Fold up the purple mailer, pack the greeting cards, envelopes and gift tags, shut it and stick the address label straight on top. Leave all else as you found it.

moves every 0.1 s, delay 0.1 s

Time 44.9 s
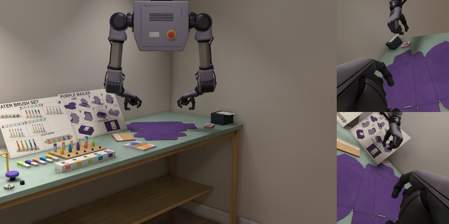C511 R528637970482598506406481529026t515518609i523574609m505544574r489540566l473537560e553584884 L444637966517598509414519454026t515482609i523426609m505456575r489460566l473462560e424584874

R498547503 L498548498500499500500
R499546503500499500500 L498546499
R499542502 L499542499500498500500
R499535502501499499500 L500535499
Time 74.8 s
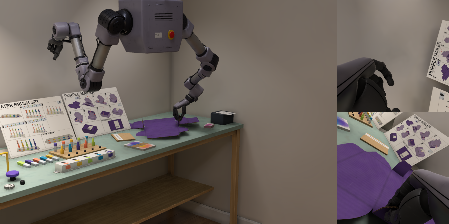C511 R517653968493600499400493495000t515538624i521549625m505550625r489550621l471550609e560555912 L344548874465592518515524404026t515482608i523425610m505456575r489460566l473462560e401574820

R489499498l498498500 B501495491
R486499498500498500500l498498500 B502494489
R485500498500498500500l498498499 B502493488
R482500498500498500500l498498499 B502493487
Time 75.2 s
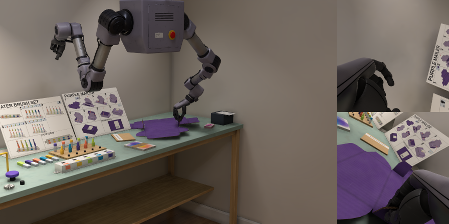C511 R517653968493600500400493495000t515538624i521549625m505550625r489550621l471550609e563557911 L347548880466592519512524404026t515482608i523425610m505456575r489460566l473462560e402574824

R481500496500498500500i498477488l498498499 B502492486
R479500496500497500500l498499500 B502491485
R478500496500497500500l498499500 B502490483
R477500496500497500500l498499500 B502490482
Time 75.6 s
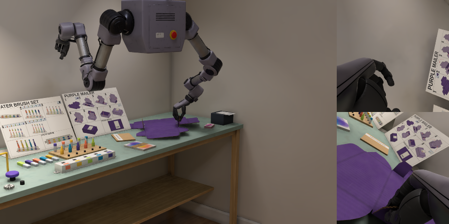C511 R517653968493600500400493495000t515538624i521549625m505550625r489550621l471550609e564561910 L351548890467592520508524403026t515482608i523425610m505456575r489460566l473462560e404574831

R476500495500497500500l498499500 B502490481
R475499496501497501500l498499500 B502489481
R474500495501496500500t509542474i498475487l500499500 B503488479
R472500494500496500500i498473486 B503488478
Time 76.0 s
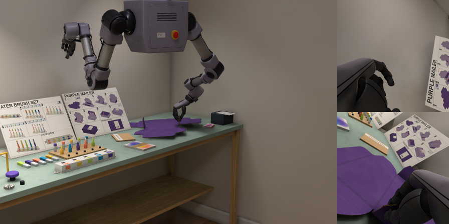C511 R517653968493600500400493495000t516539624i521551626m505550625r489548620l471550609e566565907 L358548901468592522502524403026t515482608i523425610m505456575r489460566l473462560e407574839

R470500494500496500500 B503487478
R471500494500495500500 B503487478
R471499495500495500500 B503487477
R469500494500495500500 B503487476
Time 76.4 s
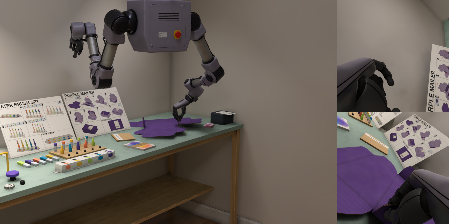C511 R517653969493600500400493495000t516539624i521551626m505550625r489548620l471549609e567571904 L366548914470592524495524403026t515482608i523425610m505456575r489460566l473462560e411574848

R469500493500495500500 B503486476
R469500494500495500500 B503486476
R469500495500495500500 B503486476
R469500494500495500500 B503486476
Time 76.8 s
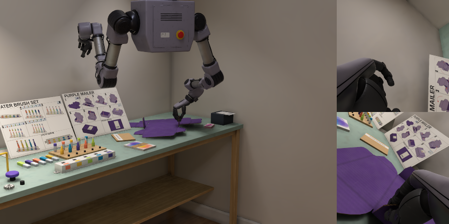C511 R517653969493600500400493495000t516539624i521551626m505550625r489548620l471549609e565576902 L377548927472592526488524404026t515482608i523425610m505456575r489460566l473462560e416574859

R469500493500495500500 B503486476
R469500494500495500500 B503486475
R469499494500496500500 B503487476
R470500494500496500500 B503487476
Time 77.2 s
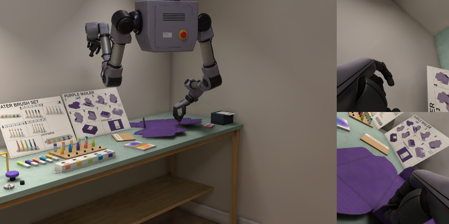C511 R517653969493600499400493495000t516539624i521551626m505550625r489548620l471549609e563580900 L388548940474592529481524405026t515482608i523425610m505456575r489460566l473462560e422574868

R471500494501495500500t507541474r500495497l500499500 B503487477
R472500494500495500500 B503487478
R472499495500496500500 B503488479
R473499495500496500500 B502488479
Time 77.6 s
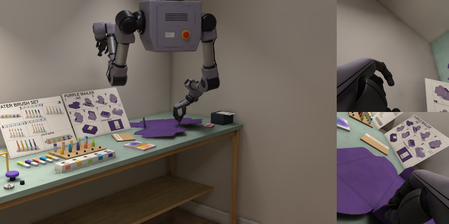C511 R517653969493600500400493495000t516539624i521551626m505550625r489548620l472548609e560582898 L400548951476592530474524406026t515482608i523425610m505456575r489460566l473462560e429574877

R473500494500496500500 B502488479
R477500496500496499500 B502489481
R476500496500496500500 B503490482
R477500495500497500500 B503490483
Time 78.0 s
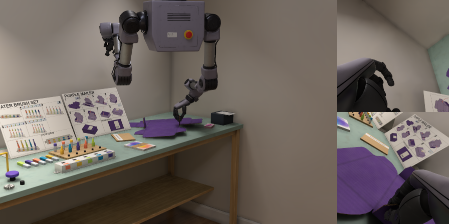C511 R517653969493600499400493495000t516539624i521551626m505550625r489548620l472548609e557583898 L410548960478592532468524408026t515482608i523425610m505456575r489460566l473462560e435574884

R480500496500497500500 B502491484
R481499497500497500500 B501492485
R482499497500497500500 B502492486
R484500496500497500500 B502493487
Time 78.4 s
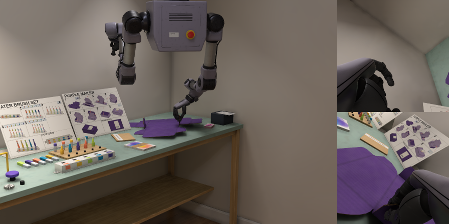C511 R517653969493600499400493495000t516539624i521551626m505550625r489548620l472548609e555583898 L419548966479592533464524410026t515482608i523425610m505456575r489460566l473462560e440574890

R486500497 B502494489
R487500497501498500500t506540475i498472485m500490494r500495498l500499500 B501495491
R489500499 B501495492
R492500499500499500500 B501496493
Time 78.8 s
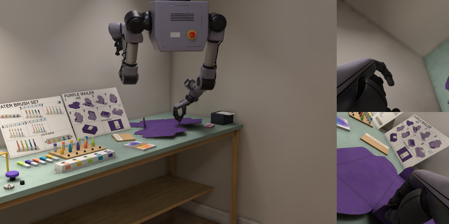C511 R517653969493600500400493495000t516539623i521551626m505550625r489548620l472548609e554582898 L425548970480592534461524411026t515482608i523425610m505456575r489460566l473462560e444574894

R494500499 B501497494
R495499499500499500500 B500498496
hold
R499500500
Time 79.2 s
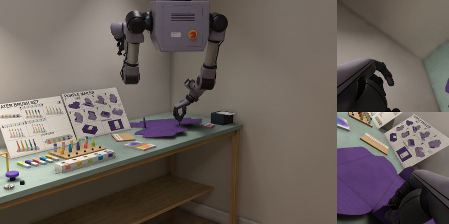C511 R518653969493600500400493495000t515539623i521551626m505550625r489548621l472547609e554582898 L428548972481592534460524412026t515482608i523425610m505456575r489460566l473462560e446574896

R499500500
hold
hold
L501503501
L503521504498502500500
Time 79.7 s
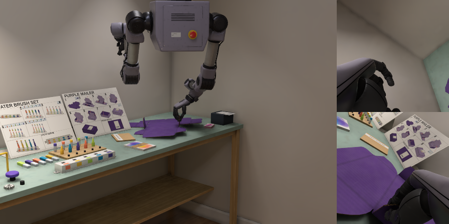C511 R517653969493600500400493495000t515539623i521551626m505550625r489548621l472547609e553582898 L428548972481592534460524412026t515482608i523425610m505456575r489460566l473462560e446574896

L506539507497504500500
L508547508497505501500
L509548508497505501500
L509549509496505501500
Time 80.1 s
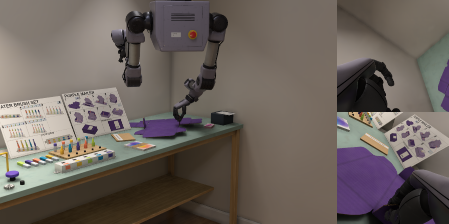C511 R517653969493600500400493495000t515539623i521551626m505550625r489548621l472547609e553582898 L430562975482593531455521413026t515482608i523425610m505456575r489460566l473462560e450577889

L508548509496505501500
L508548509497504501500
L508548508497504501500
L508547508496505500500
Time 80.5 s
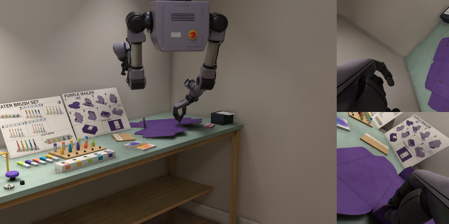C511 R517653969493600500400493495000t515539623i521551626m505550625r489548621l472547609e553582898 L434584978483595527449515415026t515482608i523425610m505456575r489460566l473462560e456580883

L508547508496505500500
L508548509497505501500
L509548509497505501500
L508546509497504501500
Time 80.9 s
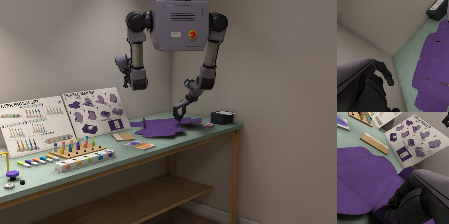C511 R517653969493600500400493495000t515539623i521551626m505550625r489548621l472547609e553582898 L438605982484596522442509419026t515482608i523425610m505456575r489460566l473462560e458580882

L508547509497504501500
L508547508496505501500
L508546508496505500500
L509548509497505500500
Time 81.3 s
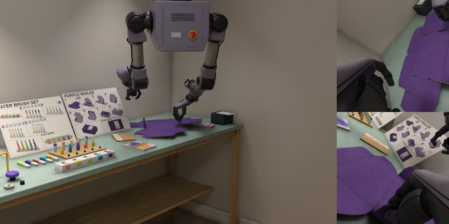C511 R517653969493600500400493495000t515539623i521551626m505550625r489548621l472547609e553582898 L441626985484597517437504423026t515482608i523425610m505456575r489460566l473462560e459579885

L508544508497504501500
L505525505
L501507502
hold
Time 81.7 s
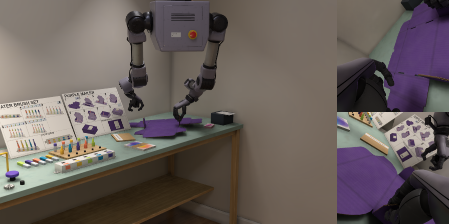C511 R517653969493600500400493495000t515539623i521551626m505550625r489548621l472547609e553582898 L444644989485598514432500426026t515482608i523425610m505456575r489460566l473462560e458576892

hold
hold
hold
L492507509
L484514517
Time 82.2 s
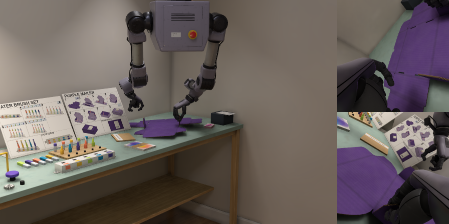C511 R517653969493600500400493495000t515539623i521551626m505550625r489548621l472547609e553582898 L444644989485598514433500426026t515482608i523425610m505456575r489460566l473462560e458576892

L480515520500501500500
L481513516
L484507504
Rt505540475i497471484r500496498l500499500 L487502493
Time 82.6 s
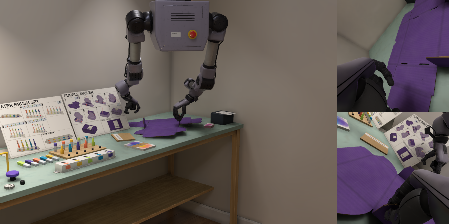C511 R517653969493600500400493495000t515539623i521551626m505550625r489548621l472547609e553582898 L437650996485598514432500427026t515482608i523425610m505456575r489460566l473462560e450569905

L491501489t501500500
L493500491
L493500493
L493500493
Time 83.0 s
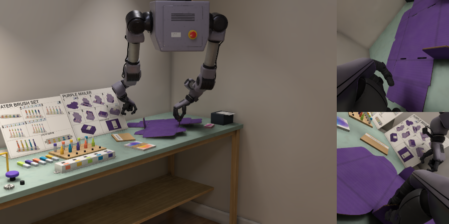C511 R517653969493600500400493495000t515539623i521551626m505550625r489548621l472547609e553582898 L432650993485598514432500427026t516481608i523425610m505456575r489460566l473462560e447571901

L494500493t499500500
L495501494t499501500
L496501496
L497500497
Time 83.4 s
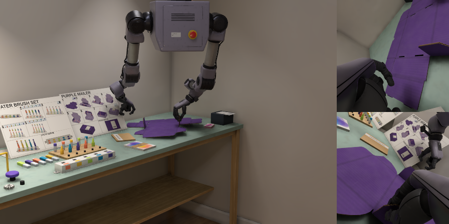C511 R517653969493600500400493495000t515539623i521551626m505550625r489548621l472547609e553582898 L430650990485598514432500427025t515481608i523425610m505456575r489460566l473462560e446572898

hold
L500500500t500502500
Rm500489494l500498499 L505500505
L513498507
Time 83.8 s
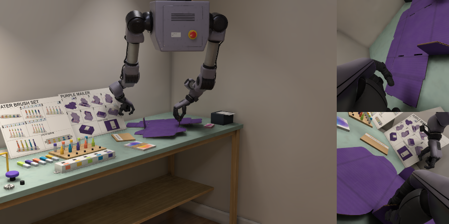C511 R517653969493600500400493495000t515539623i521551626m505550625r489548621l472547609e553582898 L429650989485598514432500427025t515481608i523425610m505456575r489460566l473462560e445573898

L524489497
L530481482t500499500
L525482467499500498500
L515486460498501496500
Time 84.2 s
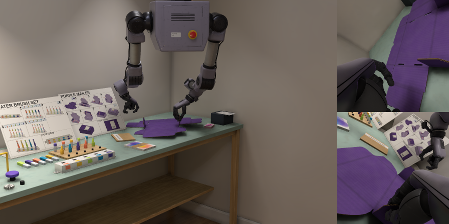C511 R517653969493600500400493495000t515539623i521551626m505550625r489548621l472547608e553582898 L438646987485598514432500427027t515482608i523425610m505456575r489460566l473462560e453576892

L511488456498502495500
L512488454498502495500
L512488454498502495500
L512487454498503495500
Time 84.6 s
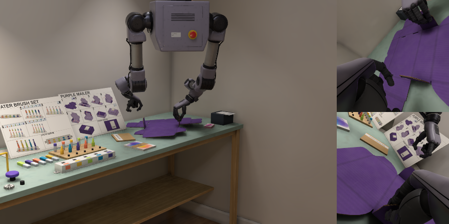C511 R517653969493600500400493495000t515539623i521551626m505550625r489548621l472547608e553582898 L444640969491599512431503428026t515481608i523425610m505456575r489460566l473462560e457583873

L511487454497503495500
L511488454497502495500
L512488455498502495500
Rt506540476r500497499l499499500 L512488455497502495500
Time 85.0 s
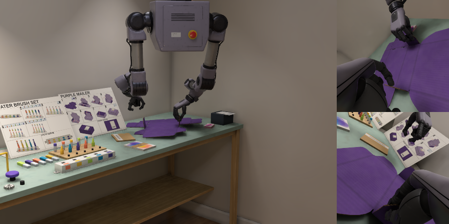C511 R517653969493600500400493495000t515539623i521551626m505550625r489548621l472547608e554582898 L449634949498600510428505430026t515481608i523425610m505456575r489460566l473462560e459585854

L512488455497503494500
L511488458498503495500
L507493473498501497500
L503498490499500498500
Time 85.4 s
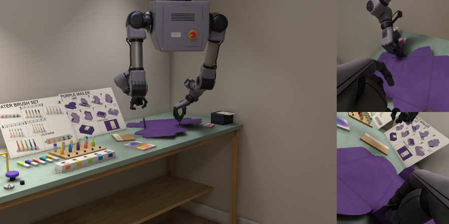C511 R517653969493600500400493495000t515539624i521551626m505550625r489548621l472547609e554582898 L455629929505600507427508433026t515481608i523425610m505456575r489460566l473462560e460582837

hold
hold
hold
R501500500
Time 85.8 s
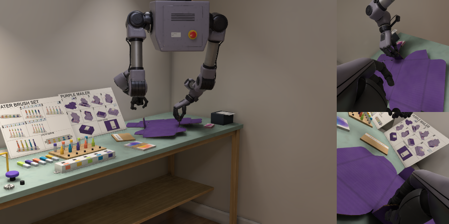C511 R517653969493600500400493495000t515539624i521551626m505550625r489549621l472547609e553582898 L455628927506600506427509433026t515481608i523425610m505456575r489460566l473462560e459582834

R502500501 B500500502
R504500501500501500500 B499501504
R505499501 B499501505
R506500500500501500500l499498499 B499502506
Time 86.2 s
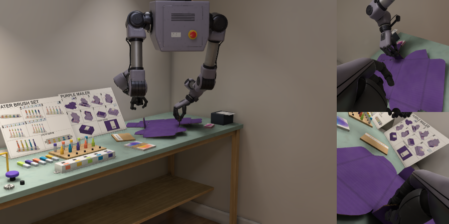C511 R517653969493600500400493495000t515539624i521551626m505550625r489549621l472547609e554582898 L455628926506600506427509432026t515481608i523425610m505456575r489460566l473462560e459582834

R508500502500502500500 B499502507
R508500502500502500500 B498502509
R509500502500502500500 L500500500 B498502510
R511500503500502500500 B498503511
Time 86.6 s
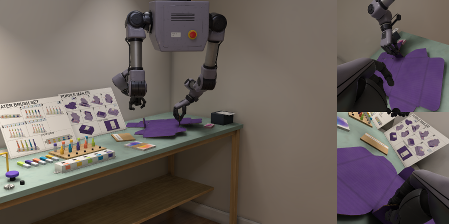C511 R517653969493600500400493495000t515539624i521551626m505550625r489549621l472547608e555582898 L452628924506600506429509430026t515481608i523425610m505456575r489460566l473462560e459582832

R512500503500502500500 B497503512
R513500503500503500500 B497503514
R514500502500503500500 B497503515
R515500503500503500500 B497503515
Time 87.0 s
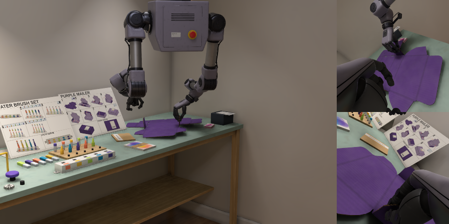C511 R517653969493600500400493495000t515539624i521551626m505550625r489549621l472547608e556583898 L449628920506600506432509428026t515481608i523425610m505456575r489460566l473462560e459582828

R516500503500503500500 B497504516
R518500504500504500500 B496504518
R517499504500504500500 B496504519
R519500503500504500500 B496505519
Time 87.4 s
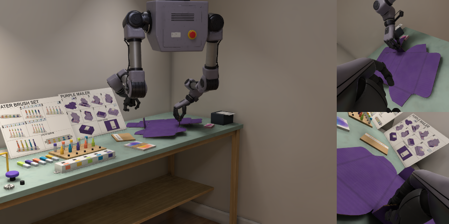C511 R517653969493600500400493495000t515539624i521551626m505550625r489549621l472547608e559583898 L444628915506600507436509424026t515481608i523425610m505456575r489460566l473462560e459582824

R520500504500504500500 B496505520
R519500504500504500500 B496505521
R521500505501504500500 B496505522
R521500505501504500500 B496505523
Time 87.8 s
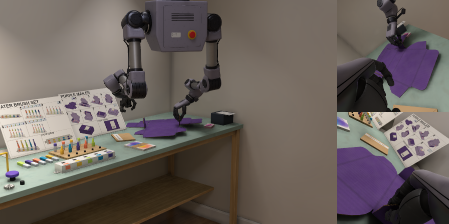C511 R517653969493600500400493495000t515539624i521551626m505550625r489548621l472547608e562583899 L439628908505600507440509420026t515481608i523425610m505456575r489460566l473462560e460582818

R521500504500504500500 B495505522
R523499505500505500500 B495505523
R524500504500505500500 B495505524
R522500504500505500500 B495505524
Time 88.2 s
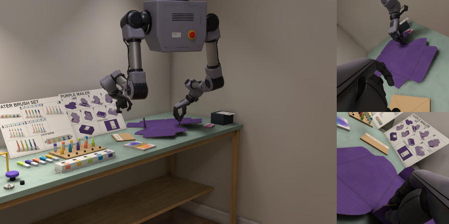C511 R517653969493600500400493495000t515539624i521551626m505550625r489548621l472547608e566582900 L434628900505600507446509416026t515481608i523425610m505456575r489460566l473462560e461582812

R523500506500505500500 B495506524
R524500505500504500500 B495506524
R524500505500505500500 B495506525
R524500505500505500500 B495506525
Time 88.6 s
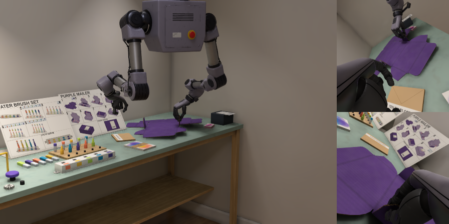C511 R517653969493600500400493495000t515539624i521551626m505550625r489548621l472547608e570580901 L429628891504600508453509412026t515481608i523425610m505456575r489460566l473462560e462582806

R523500504500505500500 B495505524
R522499505500505500500 B495505524
R523500505500504500500 B496505524
R522500505500504501500 B496506524
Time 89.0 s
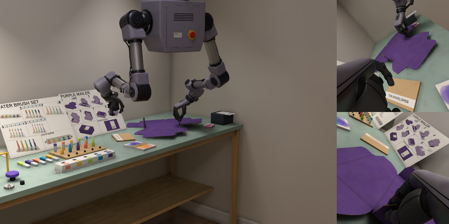C511 R517653969493600500400493495000t515539624i521551626m505550625r489548621l472547608e574577904 L425628882504600508459509409026t515481608i523425610m505456575r489460566l473462560e465582799

R522500505500505500500t506539476m500489493l499499500 B495506523
R522500504500505500500i497470483l499499500 B495505523
R522500504500504500500l499498499 B496505522
R521499505501504500500l499498499 B496505522
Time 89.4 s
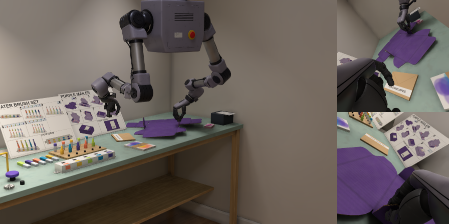C511 R517653969493600500400493495000t515539623i521551626m505550625r489548621l472547609e576573907 L422628873503600508466509406026t515481608i523425610m505456575r489460566l473462560e467582793

R520500504500504500500 B495505521
R519500504500504500500l499499500 B496504520
R519500505500504500500l499499500 B496504520
R517500504500503500500l499499500 B496504519
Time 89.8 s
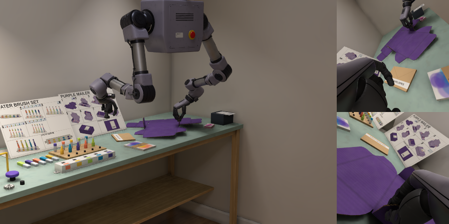C511 R517653969493600500400493494000t515539624i521551626m505550625r489548621l472547609e578569910 L419628865503600508472509404026t515481608i523425610m505456575r489460566l473462560e470582788

R517500503500503500500l499498499 B496504517
R517500504500504500500l499498499 B497504517
R516499504500503500500l499498499 B497504517
R514500503500503500500l499499500 B497504515
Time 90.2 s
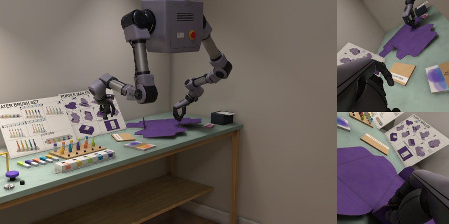C511 R517653969493600500400493494000t515539624i521551626m505550625r489548621l472547608e579566913 L418628858502600509477509403026t515481608i523425610m505456575r489460566l473462560e472582784

R514500503500503500500l499499500 B497504514
R512500503500502500500l499499500 B498503513
R511499503500502500500l499498499 B498502512
R509499502500502500500l499498499 B498502510
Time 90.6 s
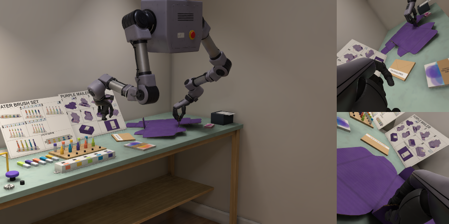C511 R516653969493600500400493494000t515539624i521551626m505550625r489548621l472547608e579562916 L416628852502600509482509402026t515481608i523425610m505456575r489460566l473462560e474582781

R508500501500502500500l499499499 B498502509
R507500502m500490494l499499500 B498502508
R506500502500501500500l499500500 B499502506
R505500501500501500500l499499500 B499501505
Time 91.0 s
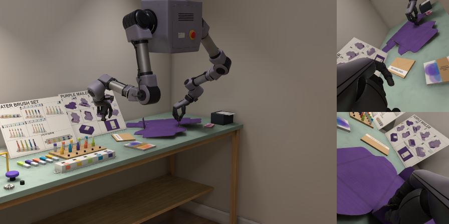C511 R516653969493600500400493494000t515539623i521551626m505550625r489548621l472547608e579560917 L416628849502600509484509402026t515481608i523425610m505456575r489460566l473462560e476582779

R503500501l499499500 B499501504
R503500501t506539477l499499500
Rl499498499
Rl499498499
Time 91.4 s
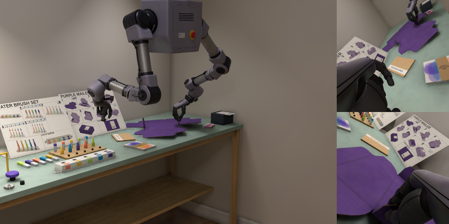C511 R516653969493600500400493493000t515539624i521551626m505550625r489548621l472547608e579559918 L416628848501600509485509402026t515481608i523425610m505456575r489460566l473462560e476582778

Rl499499500
Rl499500500
Rl499499500
Rl499498499
Rl499499499
Rl499499500
Rl499500500
Rl499499500
Rl499499499
R506500493500502500500i497470483l499499500
R513500485500504500500i497470483l499499500
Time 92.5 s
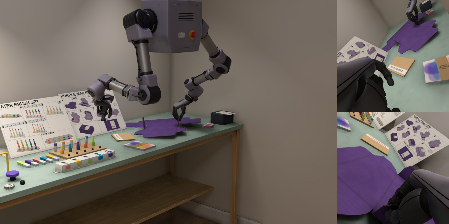C511 R517653969493600500400493494000t515539624i521551626m505550625r489548621l472547608e579559918 L416628848501600509485509402026t515481608i523425610m505456575r489460566l473462560e476582778

R518500481500505500500l499499500
R518499482500506500500l499499499
R517499485500508500500l499499499
R516500489500510500500l499499500
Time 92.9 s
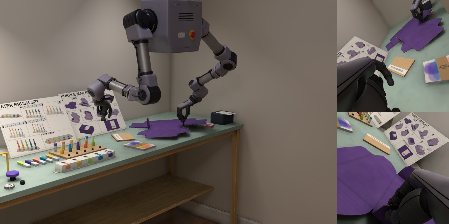C511 R524653961493600500400493503000t515539624i521551626m505550625r489548621l472547608e588554914 L416628848501600509485509402026t515481608i523425610m505456575r489460566l473462560e476582778

R512500493500511501500l499500500
R509500497500512501500l499499500
R506500502500512500500l499499500
R503501505500512500500l499499500
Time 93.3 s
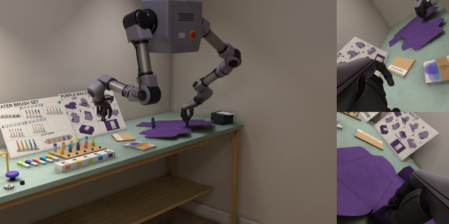C511 R529653958493600501402493520000t515539624i521551626m505550625r489549621l472548608e594549911 L416628848501600509485509402026t515481608i523425610m505456575r489460566l473462560e476582778

R499500508500512500500l499499499
R497500510500512500500l499498499
R495500512500511500500l499499500
R494500512500511500500l499500500
